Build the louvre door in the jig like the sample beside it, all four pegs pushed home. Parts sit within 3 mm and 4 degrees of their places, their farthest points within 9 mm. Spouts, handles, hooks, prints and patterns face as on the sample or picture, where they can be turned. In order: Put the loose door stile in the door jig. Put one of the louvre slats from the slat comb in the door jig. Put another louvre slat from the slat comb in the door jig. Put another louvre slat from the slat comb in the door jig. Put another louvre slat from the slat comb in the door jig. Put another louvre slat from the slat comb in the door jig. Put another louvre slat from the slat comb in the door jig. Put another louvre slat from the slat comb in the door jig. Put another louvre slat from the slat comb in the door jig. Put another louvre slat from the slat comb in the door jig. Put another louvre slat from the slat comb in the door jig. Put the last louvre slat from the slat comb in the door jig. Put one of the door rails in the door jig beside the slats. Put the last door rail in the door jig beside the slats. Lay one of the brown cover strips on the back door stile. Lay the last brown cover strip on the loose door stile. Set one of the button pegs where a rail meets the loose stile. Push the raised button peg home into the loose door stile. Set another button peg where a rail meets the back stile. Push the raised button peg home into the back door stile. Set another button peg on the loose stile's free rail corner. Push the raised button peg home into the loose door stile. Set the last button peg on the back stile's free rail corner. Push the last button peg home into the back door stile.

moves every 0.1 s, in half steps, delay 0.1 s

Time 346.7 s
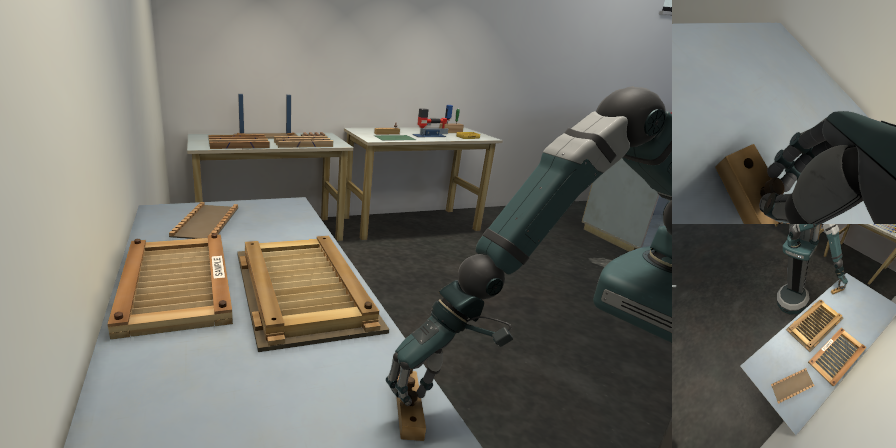C522 R540639405500600500406500466013t515531625i524561625m506559626e622521438

Rt500499500i500495500m500501499
Ri500494500
Rt500503500i499500500
Rt501508498i499499499m500497499
Rt501511497i499498498m500496499
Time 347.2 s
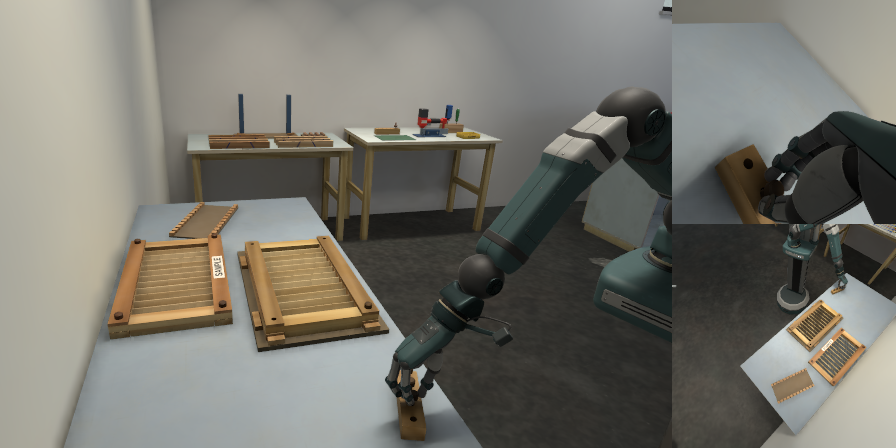C522 R540639405500600500406500466013t515531625i524558626m506559625e622521438

R500498500t501508498i499496498
R500486500t501509498i499494498m500496498
R500470500t501510497m500495498
R500450500t501511497i499494498
R497436500t501512497i499493498m499494498
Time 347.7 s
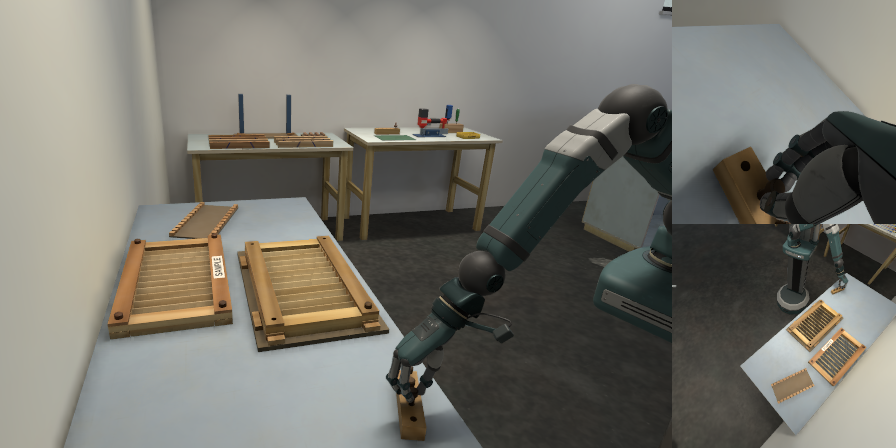C522 R540635405500600500406500466010t515533624i524558625m507559625e624518439

R480434503500502500500
R458444506500504500500
R426468512500506500500
R401490515500508500500
R388500515500508500500t501513496m500494497
